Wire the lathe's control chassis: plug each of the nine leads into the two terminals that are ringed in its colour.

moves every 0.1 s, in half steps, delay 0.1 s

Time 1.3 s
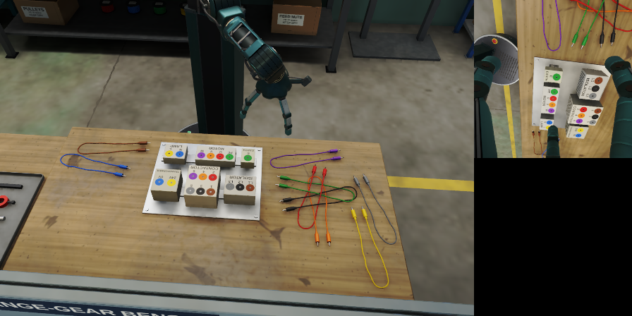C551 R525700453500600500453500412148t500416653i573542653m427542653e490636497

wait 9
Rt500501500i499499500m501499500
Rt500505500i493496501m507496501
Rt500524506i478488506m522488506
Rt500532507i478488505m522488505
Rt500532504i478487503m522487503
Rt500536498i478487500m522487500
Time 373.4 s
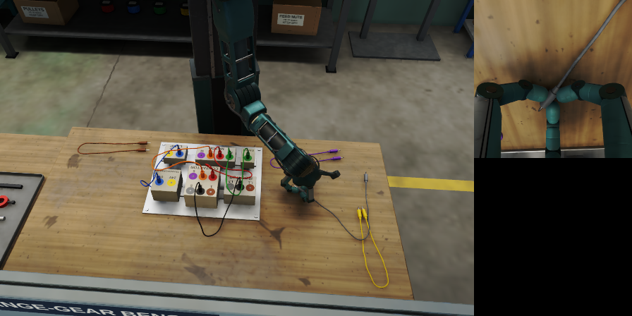C551 R551758421500600500436500423013t500483635i512507635m488507634e504689461

R495442490486486501500i498497498m500499500
R492442472472470500500i498497498m500499500
R487450459458454499500i497496498m501498499
R483462453450446499500i498496498m500498500
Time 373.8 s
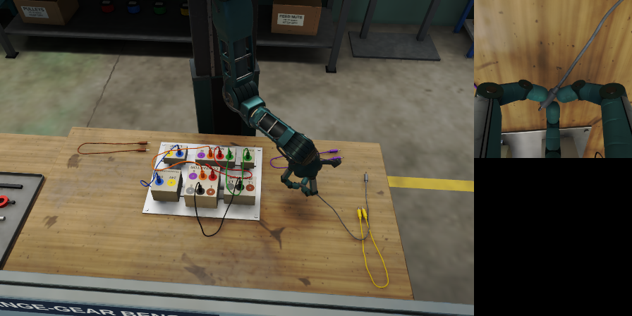C551 R550747416501599485449488415013t500483636i512507635m488507635e502689464

R481472457448444502500i498496498m500498500
R477480459450440503500i498496498m500498500
R473488462455438509500i498496498m500498500
R471498464463434515500i498496498m500498499
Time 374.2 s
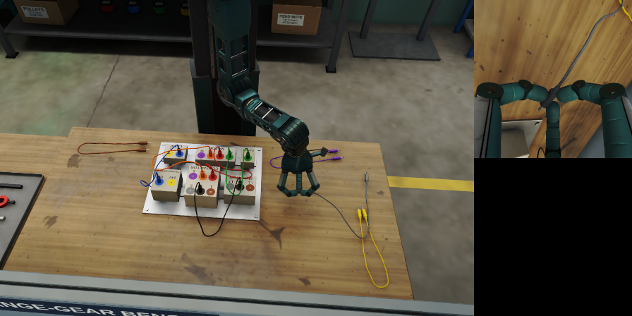C551 R546741407514588454487456411013t500483636i512507635m488507635e498690470

R470504468469432522500i498496498m500498499
R468510470478430528500i498496497m500498499
R468514474486430531500t500505497i497495497m500498499
R468516474494430534500i497494497m501497499
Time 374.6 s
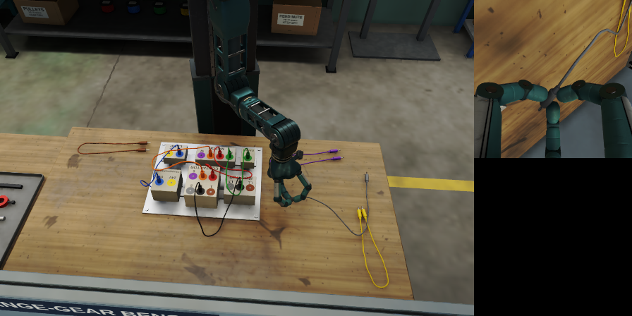C551 R539742399526581447536441428013t500483636i512507635m488507635e496690473

R468518476502432536500t500506496i496494496m502497498
R470518474511434537500t500507496i495494496m502496498
R472520470517436539500i496494497m502496499
R475520464523436541500i496493496m502496499
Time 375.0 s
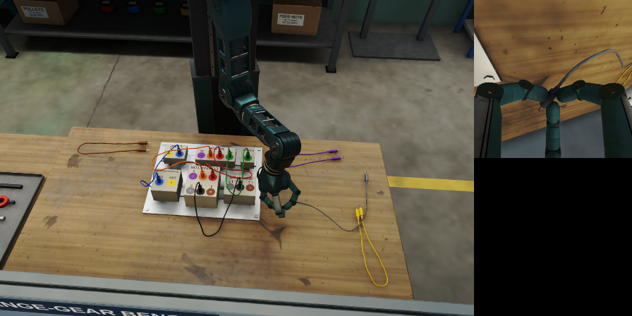C551 R533746394527589463579458456012t500484635i512507635m488507635e499690467

R481520455527438540500i496493497m502496499
R488520449529440538500i496493496m502496498
R494520442526442534500i496493496m501496498
R502520438520452527500i496493496m501496498
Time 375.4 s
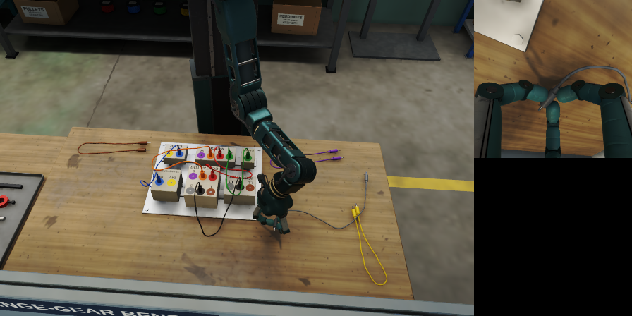C551 R529751385511599490599488491012t500484636i512507635m489507635e508687450

R506522437513466519500i496493496m501496499
R506526445507482512500i496493496m501496499
R505530456502494504500i496493496m501496499
R502528474i496493496m501496498
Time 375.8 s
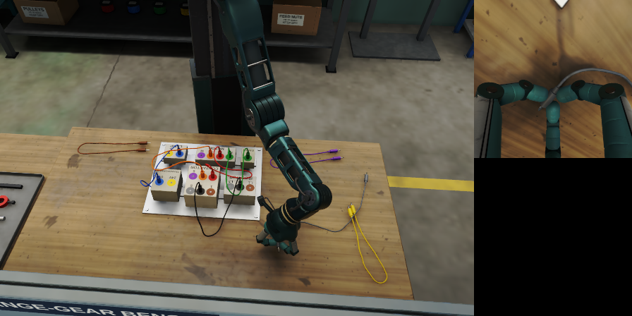C551 R530756373500600500599500513012t500484636i512507635m488507635e518678432

R501520488i496493496m501496498
Rt500506497i497494497m500497499
R500502500t500505497i498496497m499497500
Ri498496498m499497500
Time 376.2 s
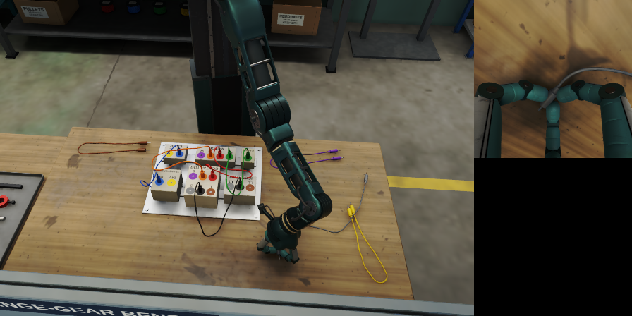C551 R530759370500600500599500512012t500484636i512507635m488507635e521673425

Ri498496498m499497500
Rt500504497i498497498m499498499
Rt500501499i499499499m500499500
Rt500499500i501500500m499500500
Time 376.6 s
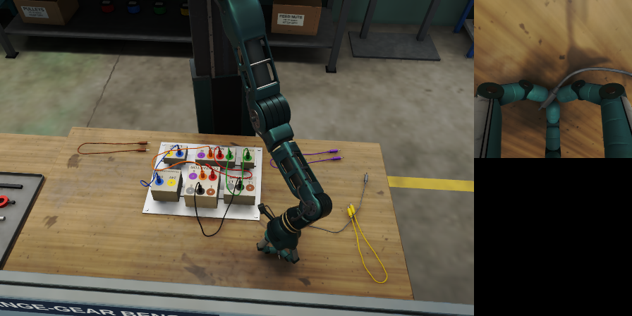C551 R530759370500600500599500512013t500484636i512507636m488507635e521673425

Rt500499500
Rt500498500i502501500m498501500
Rt500498500i502501500m497502500
Rt500494500i506503500m494504500
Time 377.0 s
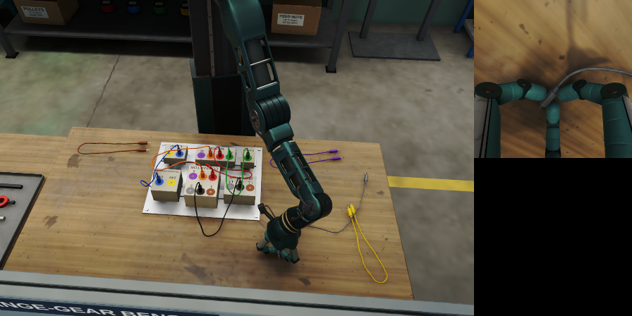C551 R530759370500600500599500512017t500481636i514508636m487508636e521673425

Rt500490500i510506500m489506500
Rt500488502i512507501m488507501
Rt500492501
Rt500496500
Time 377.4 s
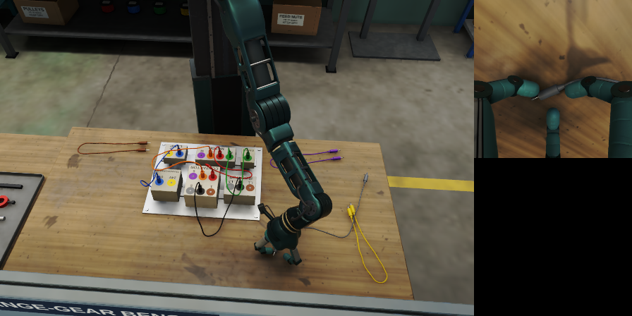C551 R530759370500600500599500512041t500470637i524514636m476514636e521673425

Rt500498500
R500498500t500500499m499501500
R500490500
R500480500
